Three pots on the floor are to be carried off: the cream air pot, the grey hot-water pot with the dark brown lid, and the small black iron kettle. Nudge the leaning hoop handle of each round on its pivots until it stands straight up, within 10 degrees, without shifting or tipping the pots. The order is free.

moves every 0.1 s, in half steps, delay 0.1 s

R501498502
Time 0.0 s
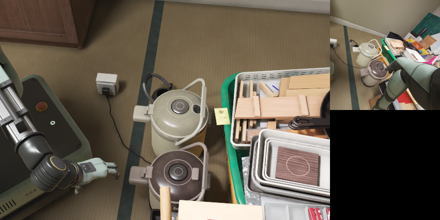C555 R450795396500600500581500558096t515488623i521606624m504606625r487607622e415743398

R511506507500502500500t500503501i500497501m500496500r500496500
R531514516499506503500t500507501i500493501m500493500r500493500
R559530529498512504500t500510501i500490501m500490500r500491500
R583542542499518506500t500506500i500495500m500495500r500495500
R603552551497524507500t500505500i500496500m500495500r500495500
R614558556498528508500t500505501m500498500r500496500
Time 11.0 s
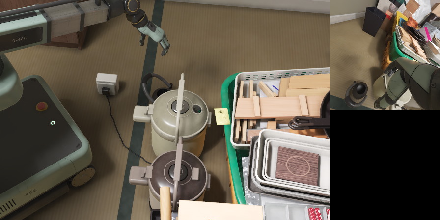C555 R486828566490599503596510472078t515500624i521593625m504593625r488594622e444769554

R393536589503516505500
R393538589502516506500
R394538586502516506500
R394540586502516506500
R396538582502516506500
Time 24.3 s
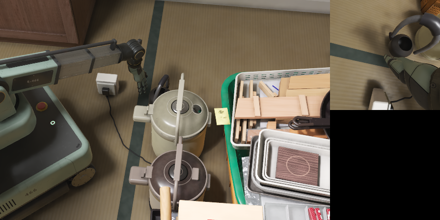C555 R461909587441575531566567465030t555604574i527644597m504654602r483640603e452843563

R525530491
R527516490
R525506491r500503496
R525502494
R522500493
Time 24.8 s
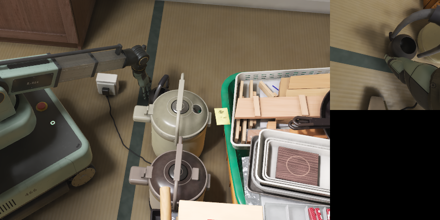C555 R465914585441575531566567465030t555604574i527644597m504653603r483642601e456847562

R522500493
Rm501503496
Rm501502498
R504498500m501502497
Rm501502497
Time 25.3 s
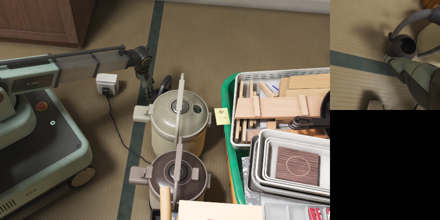C555 R468914584441575531566567465030t555604574i527644597m504653603r483642601e459847561

Rm501497502
Rm500500499
R490490504m500499500
R475476506m499505494
R463450512
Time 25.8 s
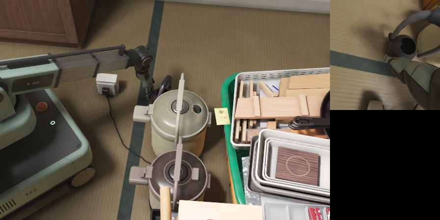C555 R467912585441575531566566465027t555604574i527644597m505648608r483642601e458846562

R458422512
R463398512m500499500
R468382509m500499500
R475376506m500503496
R480372506m500506493
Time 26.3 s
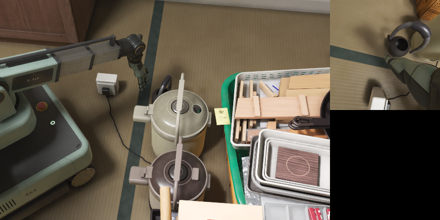C555 R460893587442575531566566465027t555604574i527644597m504648609r483642601e451829562

R486374504
R489380505
R492396503
R494418502m500499500
R496444500
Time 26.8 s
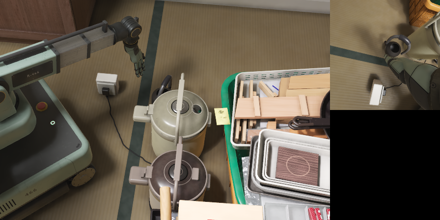C555 R458870587442575531566566465028t555604574i527644597m504650606r483642601e448809562

R498470501m500503496
R500486500
hold
hold
Rm500504495
hold
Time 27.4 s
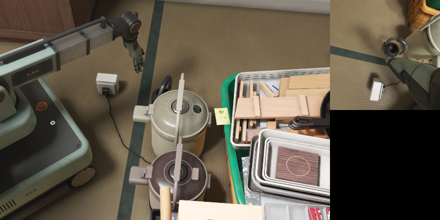C555 R457866587441575531566566465028t555604574i527644597m504650606r483642601e448806562

hold
Rm500499500
Rm500503496
hold
hold
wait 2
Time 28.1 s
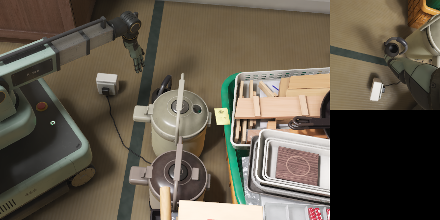C555 R457866587441575531566566465028t555604574i527644597m504650606r483642601e448806562

hold
Rm500499500
Rm500503496
hold
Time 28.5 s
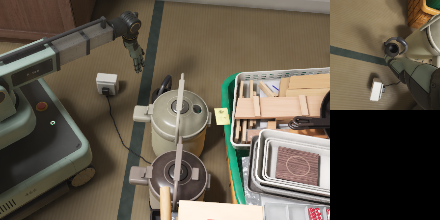C555 R457866587441575531566566465027t555604574i527644597m504648608r483642601e448806562

hold
hold
hold
hold
hold
hold
hold
Rr500499500
Rr500503496
hold
hold
hold
hold
hold
hold
hold
hold
hold
hold
hold
hold
hold
hold
hold
hold
hold
Rr500499500
Rr499503496
hold
hold
hold
Rr500503496
hold
hold
hold
hold
Rm500499500
Rm500503496
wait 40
Rr500499500
Rr500503496
hold
hold
hold
hold
hold
hold
hold
hold
hold
hold
hold
hold
hold
hold
Rm500499500
Rm500503496
hold
Rr500499500
Rr499503496
hold
hold
hold
Rr500503496
hold
hold
hold
hold
hold
hold
hold
hold
hold
hold
hold
hold
hold
hold
hold
hold
hold
hold
hold
hold
hold
hold
hold
hold
hold
hold
hold
hold
hold
hold
hold
hold
hold
hold
hold
done
